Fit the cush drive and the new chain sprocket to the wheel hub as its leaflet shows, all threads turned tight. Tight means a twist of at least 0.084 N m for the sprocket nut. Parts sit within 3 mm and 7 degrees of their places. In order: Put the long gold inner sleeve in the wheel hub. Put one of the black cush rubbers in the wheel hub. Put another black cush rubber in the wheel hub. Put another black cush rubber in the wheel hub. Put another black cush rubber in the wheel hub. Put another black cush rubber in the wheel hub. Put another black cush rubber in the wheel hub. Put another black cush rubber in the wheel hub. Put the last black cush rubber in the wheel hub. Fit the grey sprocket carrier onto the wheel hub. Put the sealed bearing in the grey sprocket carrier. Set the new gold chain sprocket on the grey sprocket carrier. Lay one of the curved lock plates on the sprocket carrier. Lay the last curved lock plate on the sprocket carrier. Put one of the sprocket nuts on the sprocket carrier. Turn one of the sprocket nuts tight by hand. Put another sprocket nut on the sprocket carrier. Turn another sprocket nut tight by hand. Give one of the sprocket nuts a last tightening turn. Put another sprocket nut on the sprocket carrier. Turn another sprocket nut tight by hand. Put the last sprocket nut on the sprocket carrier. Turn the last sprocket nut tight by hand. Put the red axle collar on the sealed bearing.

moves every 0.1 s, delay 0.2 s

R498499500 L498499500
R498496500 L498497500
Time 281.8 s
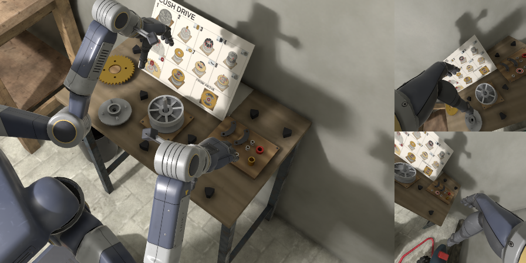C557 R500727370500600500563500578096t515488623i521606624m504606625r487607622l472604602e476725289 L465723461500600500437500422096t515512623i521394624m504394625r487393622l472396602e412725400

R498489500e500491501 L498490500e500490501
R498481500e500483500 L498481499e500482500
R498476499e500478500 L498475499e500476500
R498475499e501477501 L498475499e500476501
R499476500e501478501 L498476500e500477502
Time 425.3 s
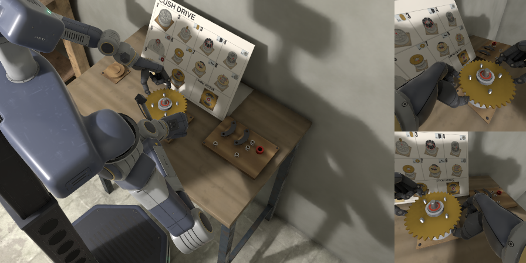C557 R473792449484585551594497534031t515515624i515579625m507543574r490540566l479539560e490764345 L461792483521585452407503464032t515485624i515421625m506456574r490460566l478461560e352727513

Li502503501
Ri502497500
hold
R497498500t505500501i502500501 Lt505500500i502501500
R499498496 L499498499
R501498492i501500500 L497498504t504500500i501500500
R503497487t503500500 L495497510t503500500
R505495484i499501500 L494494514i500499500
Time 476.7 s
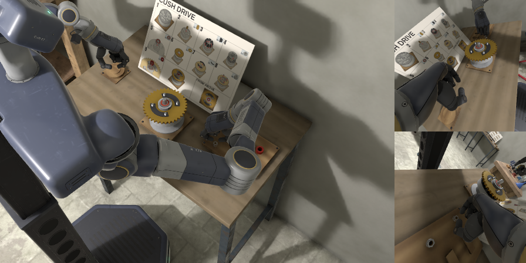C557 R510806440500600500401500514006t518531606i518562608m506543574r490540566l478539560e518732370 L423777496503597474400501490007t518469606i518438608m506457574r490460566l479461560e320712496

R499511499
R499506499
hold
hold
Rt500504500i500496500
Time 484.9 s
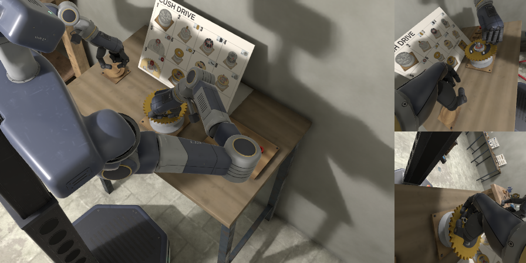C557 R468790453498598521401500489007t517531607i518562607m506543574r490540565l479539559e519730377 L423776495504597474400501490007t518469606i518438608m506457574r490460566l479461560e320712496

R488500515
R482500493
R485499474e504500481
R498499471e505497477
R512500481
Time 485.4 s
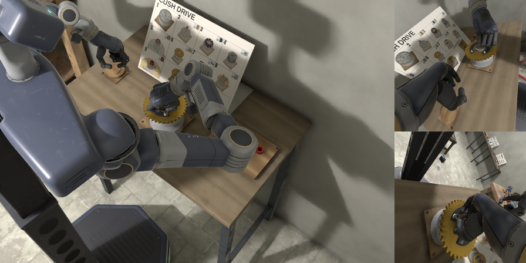C557 R465790459498598521401500490007t516530607i518562607m506543574r490540565l479539559e517730384 L423777496503596474400501490007t518469606i518438608m506457574r490460566l479461560e320712496

R516499502t503503497
R513499524t501501499
R500500526t499500500
R488500515
R482500493e501498499
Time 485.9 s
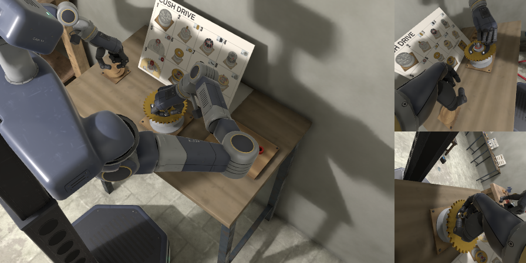C557 R470789458497598521401499489008t518532606i518565608m506543574r490540565l479539559e518730381 L423776495504597475400501490007t518469606i518438608m506457574r490460566l479461560e320712496

R486499474e504498482
R498499471e505498476
R511500481t505501498
R515499502t505503497
R513499524t502501499
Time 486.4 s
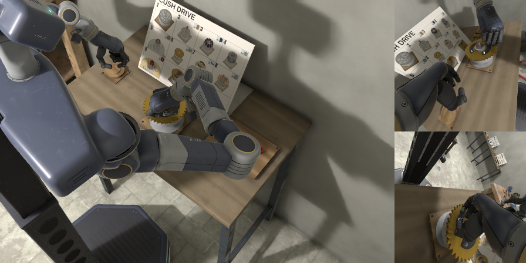C557 R466790453497598521401500489008t516530608i518562607m506543574r490540565l479539559e519729379 L424777496503597474400501490007t518469606i518438608m506457574r490460566l479461560e320712496

R500500526t500501500
R488500515t499500501i500498500
R482501493i500498500e501498499
R486500474
R499499471
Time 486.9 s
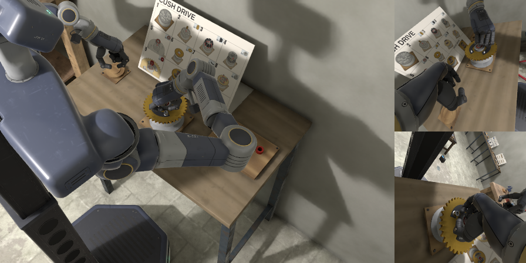C557 R466790461497598520401499489007t518531606i518562608m506543574r490540565l479539559e517730384 L423777496503597474400501490007t518469606i518438608m506457574r490460566l479461560e320712496

R511499481t504503498
R516499503
R514500524e497498521
R500500526e496497525
R488500516i500498499e497499516
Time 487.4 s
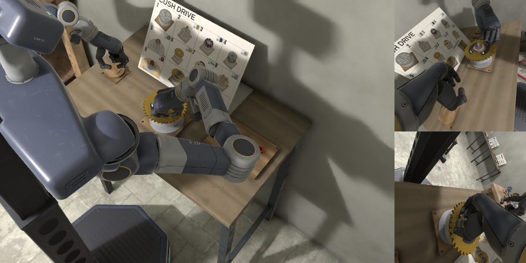C557 R470790455497598521401499489007t518532606i518563608m506543574r490540565l479539559e519730378 L423776495504597475400501490007t518469606i518438608m506457574r490460566l479461560e320712496

R481500493t499500500i500498499e500501499
R485499474e504501481
R499499471e504501476
R512500481t505502498e503500483
R515499502e500500501
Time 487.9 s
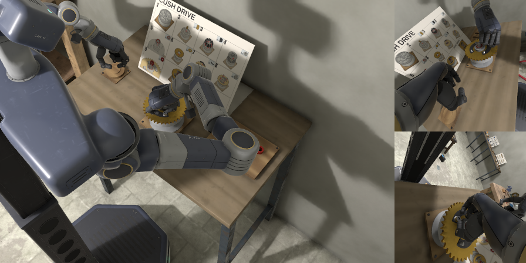C557 R465790456498598522401500490009t512528608i518562608m506543574r490540565l479539559e518729381 L423777496503597474400501490007t518469606i518438608m506457574r490460566l479461560e320712496

R513499523e497499520
R500500526e495500525
R488500516e496501516
R482500493e500500499
R486499474t500500501e504500481
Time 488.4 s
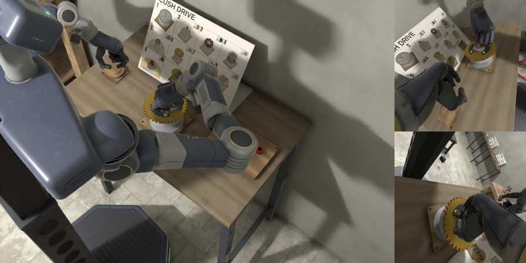C557 R469790461497598521401500489007t518531606i518563608m506543574r490540565l479539559e518729383 L423777496504597474400501490007t518469606i518438608m506457574r490460566l479461560e320712496

R499499471e505499476
R511500480t504502499
R515500502t503503498
R513500524t500501499
R500500526
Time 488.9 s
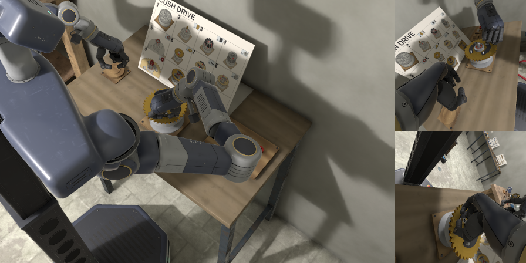C557 R468790453498598521401500489007t518531607i518562608m506543574r490540565l479539559e519729377 L423776495504597474400501490007t518469606i518438608m506457574r490460566l479461560e320712496

R488500516
R482500494e501497500
R486499474
R497499472
R507500484
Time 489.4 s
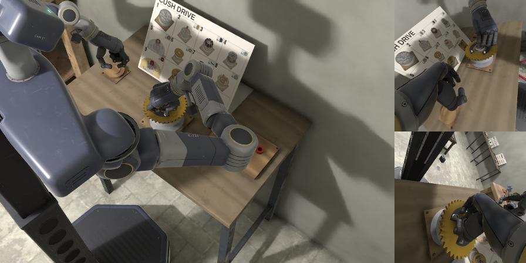C557 R465790459498598521401500490007t516531607i518562608m506543574r490540565l479539559e518729384 L423777496503597474400501490007t518469606i518438608m506457574r490460566l479461560e320712496

R509500496t505503498
Rt501501499
R502500501
hold
hold
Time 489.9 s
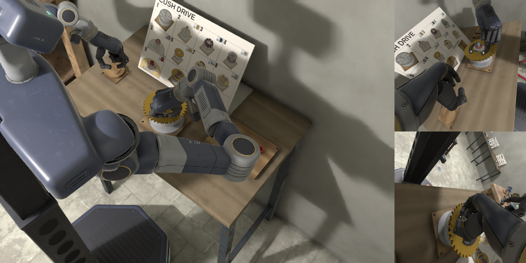C557 R468790454497598521401500489006t518532606i518562608m506543574r490540565l479539559e519729378 L423777496504597474400501490007t518469606i518438608m506457574r490460566l479461560e320712496

hold
hold
hold
R500499498
hold
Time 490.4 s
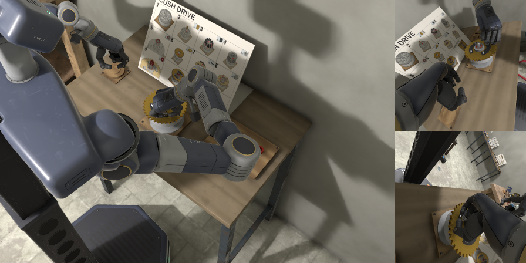C557 R468790454497598521401500489006t518532606i518562608m506543574r490540565l479539559e519729378 L423777496504597474400501490007t518469606i518438608m506457574r490460566l479461560e320712496

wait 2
R502500497
R505501498
R506500511
R503499525e497496525
R492499523
R482498517i499503503
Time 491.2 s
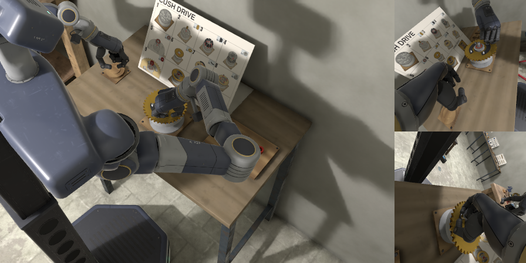C557 R470790454497598520401499489006t518532606i518562607m506543574r490540565l479539559e518730379 L423777496503597474400501490007t518469606i518438608m506457574r490460566l479461560e320712496

R481497503i498506504
R489500482
R503500479i499500500 L498500500500500500500
R513500489i500499500e502498492
R515499510e499496512 L499497494
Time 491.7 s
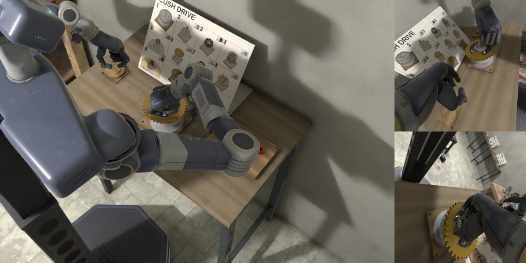C557 R466790456498598521401500490009t516530607i518564608m506543574r490540565l479539559e518729379 L423777497503596474401501490007t518469606i518438608m506457574r490460566l479461560e320712496

R508499526
R493500522
R483501506i500497499
R482500484
R491499469e505499477
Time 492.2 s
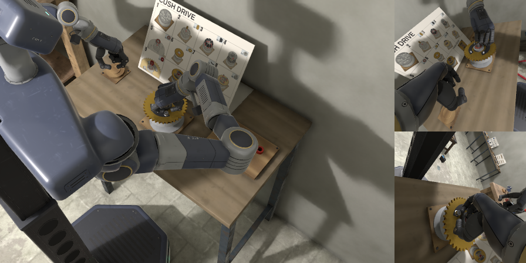C557 R469790460497598521401500489007t518531606i518564608m506543574r490540565l479539559e517729384 L423777496503597475400501490007t518469606i518438608m506457574r490460566l479461560e321712496

R506499474e505497479
R515500489t506504498e502499491
R516500514e498500511
R508500529t500501500e496499525
R493500522t499500500
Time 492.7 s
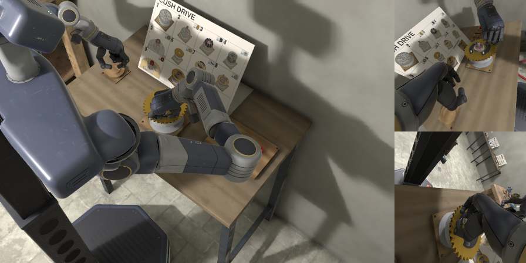C557 R468790453497598521401500489007t517531606i518563608m506543574r490540565l479539559e519729377 L423776495503597475400501490007t518469606i518438608m506457574r490460566l479461560e320712496

R483500506
R483499483
R491499469
R506500475e504498479
R515500488t506503498
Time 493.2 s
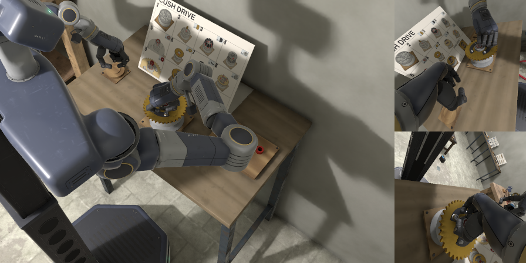C557 R465790459498598521401500490007t516531607i518563608m506543574r490540565l479539559e518729382 L423777497503597474400501490007t518469606i518438608m506457574r490460566l479461560e320712496

R515500513
R507500528t501500500
R493500522
R484500506e499498509
R483500483e503498490
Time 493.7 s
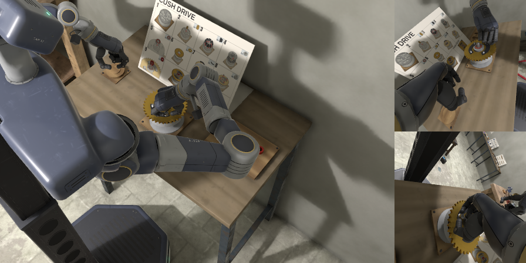C557 R469790458497598521401499489007t518532606i518565608m506543574r490540565l479539559e518729382 L423776495503597475400501490007t518469606i518438608m506457574r490460566l479461560e320712496

R491499469e505499476
R506499475
R515500488t506503497
R516500513
R508500528
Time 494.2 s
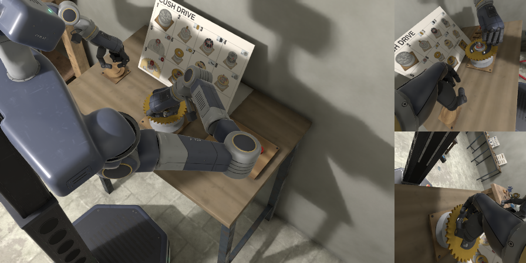C557 R466790453498598521401500489008t516529608i518563608m506543574r490540565l479539559e519729378 L424777496503597474400501490007t518469606i518438608m506457574r490460566l479461560e320712496

R493500522e496498522
R483500506e499496510
R482500483t499500501
R492499469
R507499474
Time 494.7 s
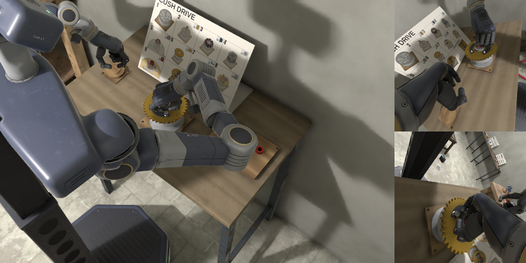C557 R466790460497598520401500489007t518531606i518563608m506543574r490540565l479539559e518728384 L423777496503597474400501490007t518469606i518438608m506457574r490460566l479461560e321712496

R515500488t507503498
R515500514t504503498e499498511
R509500529t501501499
R498500520
R493500505t499499500
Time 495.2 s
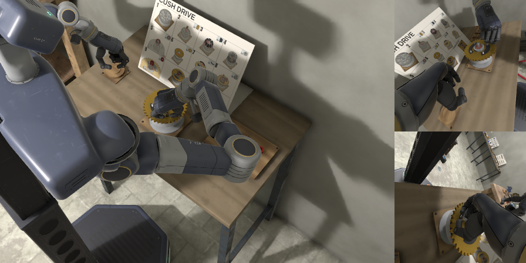C557 R470790455497598521401499489007t518531607i518563608m506543574r490540565l479539559e519729379 L423776495503597475400501490007t518469606i518438608m506457574r490460566l479461560e320712496

R493500491
R498499486
R500499489
hold
hold
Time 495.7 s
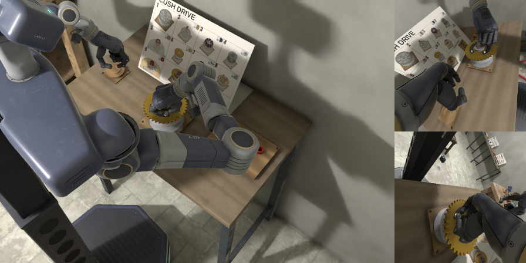C557 R468790457497598521401500489007t518531606i518563608m506543574r490540565l479539559e518729381 L423777496503597474400501490007t518469606i518438608m506457574r490460566l479461560e320712496

hold
hold
hold
hold
hold
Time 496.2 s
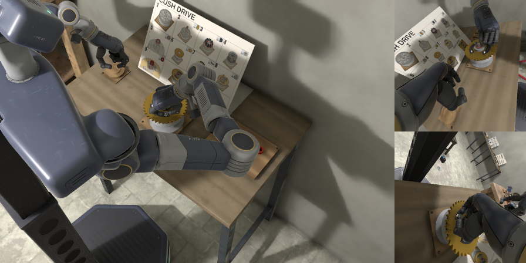C557 R468790457497598521401500489007t517531606i518563608m506543574r490540565l479539559e518729380 L423777496503597474400501490007t518469606i518438608m506457574r490460566l479461560e320712496

hold
hold
hold
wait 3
R504489497500502500500
R511481494499505500500e505488490
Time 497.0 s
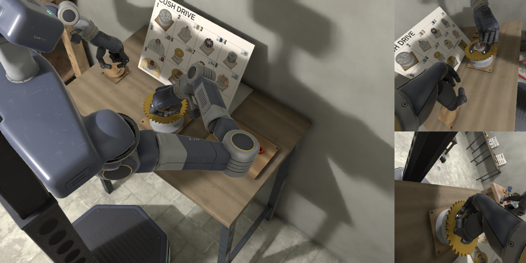C557 R468790457497598521401500489007t517531606i518563608m506543574r490540565l479539559e518729380 L423777496503597474400501490007t518469606i518438608m506457574r490460566l479461560e320712496

R524489488497511500500e506489479
R534502482496515500500e504497469
R540509480496517500500e501502467
R541511480496518500500e499502467
R541511480496518501500e498501470
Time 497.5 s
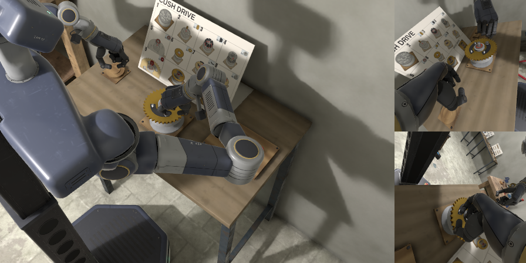C557 R477786452500598517400500504007t517531606i518563608m506543574r490540565l479539559e520726372 L423777496503597474400501490007t518469606i518438608m506457574r490460566l479461560e320712496

R540510481496518501500e497501473
R540510481496518501500e496502476
R541511481496518501500e496501478
R541511481496518502500e496502482
R541510481497518502500e495503483
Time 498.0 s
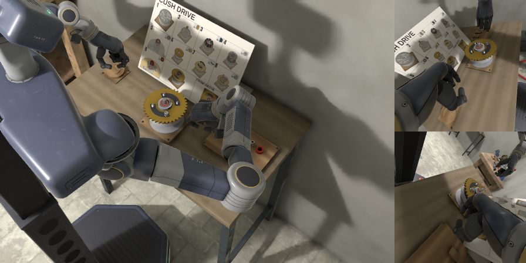C557 R500792441503600509407499538007t517531606i518563608m506543574r490540565l479539559e519727355 L423777496503597474400501490007t518469606i518438608m506457574r490460566l479461560e320712496

R540510481497518502500e495503486
R539511481497517502500e496504490
R530517485497513501500e497507496
R519521491498508501500e497510501
R508517496499504500500e498508503
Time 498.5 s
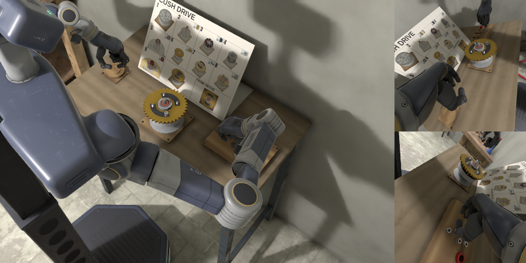C557 R522798431500600502425499567007t517531606i518563608m506543574r490540565l479539559e516728346 L423777496503597474400501490007t518469606i518438608m506457574r490460566l479461560e320712496

R502509499
R499503499
hold
hold
hold
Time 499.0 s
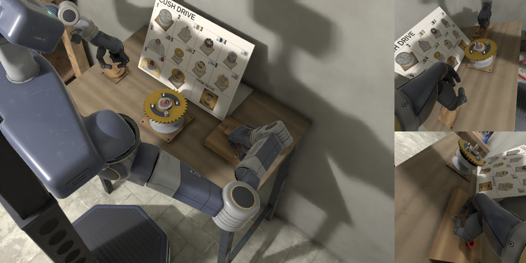C557 R528806428500600500431500572007t517531606i518563608m506543574r490540565l479539559e515732347 L423777496503597474400501490007t518469606i518438608m506457574r490460566l479461560e320712496

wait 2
R499500500
R499500501
R499499501
R499499500
hold
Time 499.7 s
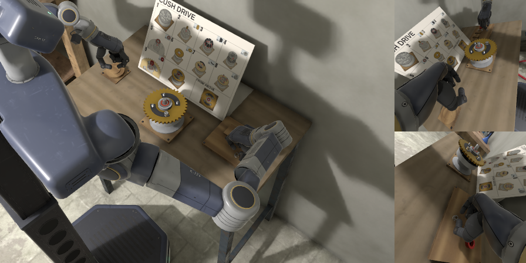C557 R528806429500600500431500572007t517531606i518563608m506543574r490540565l479539559e515732347 L423777496503597474400501490007t518469606i518438608m506457574r490460566l479461560e320712496

hold
R498506499
R498512499
R498513499
R499510500
R499506500
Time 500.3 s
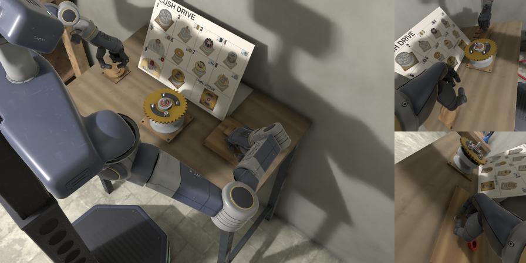C557 R527809429500600500431500572007t517531606i518563608m506543574r490540565l479539559e515734348 L423777496503597474400501490007t518469606i518438608m506457574r490460566l479461560e320712496

hold
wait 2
Rt500504500i501495500
hold
Rt500504500i501495500
Rt500499500i500499499
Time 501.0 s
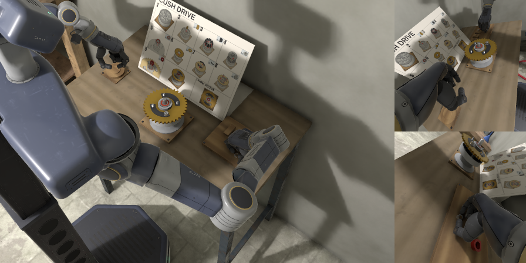C557 R527811429500600500431500572006t517532606i518562608m506543574r490540565l479539559e514735348 L423777496503597474400501490007t518469606i518438608m506457574r490460566l479461560e320712496

Rt500500499i500497498m500500499
Rt501503498i501495497m500500497r500500497l500500498
Rt501505497i501495497l501500497
Rm500500497r500500497
Rt500506498i501494498m500500497r500500497l501501498
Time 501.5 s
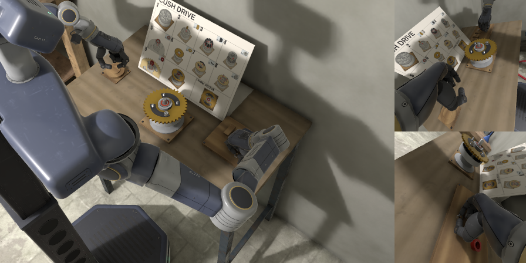C557 R527811429500600500431500572002t518533606i518558607m507543573r490540565l479539559e514735348 L423777496503597474400501490007t518469606i518438608m506457574r490460566l479461560e320712496

Rm500500497l500500498
R499498499m500500497r500500497l500500498
R500495499t500506497i501494497m500500497r500500497l500500498
R499487499
R498477500m500500497r500501498l500501498e504486496
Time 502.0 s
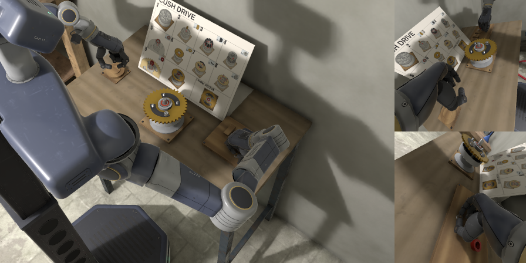C557 R527811429500600500431500572002t518534606i519558608m507543568r490540560l479540555e514735348 L423777496503597474400501490007t518469606i518438608m506457574r490460566l479461560e320712496

R490470505500502500500e504482493
R476467512500504500500e503483492
R464471517500506500500m500501498r500501499l500501499e503485495
R457478520500507500500e503487498
R454483523500507501500e505489505
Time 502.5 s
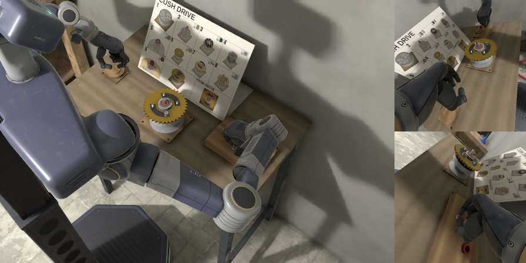C557 R522799431500600500433500574001t518534606i519558608m507543564r490541557l478541552e516728345 L423777496503597474400501490007t518469606i518438608m506457574r490460566l479461560e320712496

R453484524501508501500m500501499r499501499l500500499e507486511
R453484523501508500500
R453484522500508500500
R453484523500508501500
R454484523501508501500e508477535
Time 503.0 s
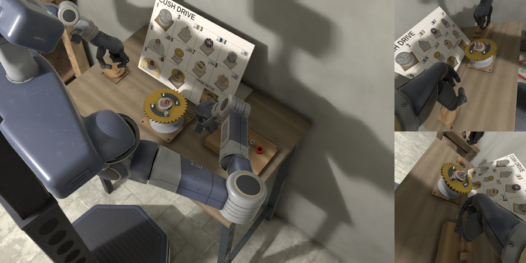C557 R498789444500600500444500583002t518534606i519558608m507545562r490542556l478542551e519720349 L423777496503597474400501490007t518469606i518438608m506457574r490460566l479461560e320712496

R454484523501508500500e506477541
R453484522500508500500e503482544
R453485522500508501500
R453489523500509501500
R462501518501507500500
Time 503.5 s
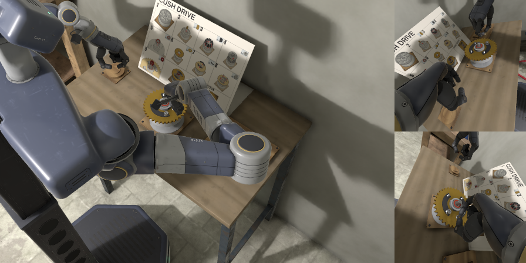C557 R473780457500600500457500590002t518534606i519558608m507545562r490542556l478541551e523709369 L423777496503597474400501490007t518469606i518438608m506457574r490460566l479461560e320712496

R477518510501504500500
R490523504
R497516500500501500500e498511505
R501507498e499502502
R500502498
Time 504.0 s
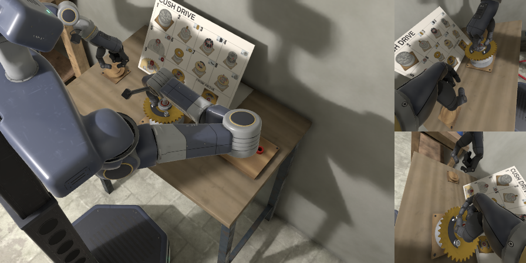C557 R456784466500600500465500594002t518534606i519558608m507545562r490542556l478541551e520716386 L423777496503597474400501490007t518469606i518438608m506457574r490460566l479461560e321712496

hold
hold
hold
hold
hold
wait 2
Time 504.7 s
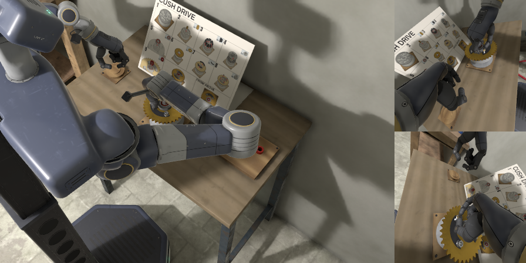C557 R456786466500600500466500594002t518534606i519558608m507545562r490542556l478541551e520717387 L423777496503597474400501490007t518469606i518438608m506457574r490460566l479461560e320712496

hold
R501500498
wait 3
R500501498499500501500
R501503498499500502500
R502505498499500502500
R501505498
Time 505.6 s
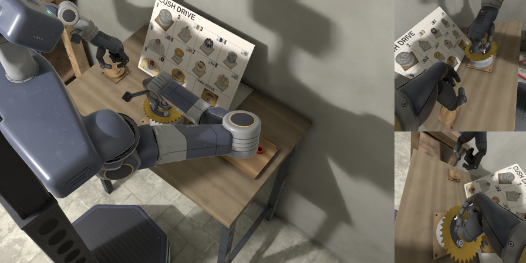C557 R457786465499600499466500594002t518534606i519558608m507545562r490542556l478541551e520717386 L423777496503597474400501490007t518469606i518438608m506457574r490460566l479461560e320712496

R500504499
R500504499500501500500t502506498r500501500
R500503499500505500500
R500501498500509499500
R500501498500512499500
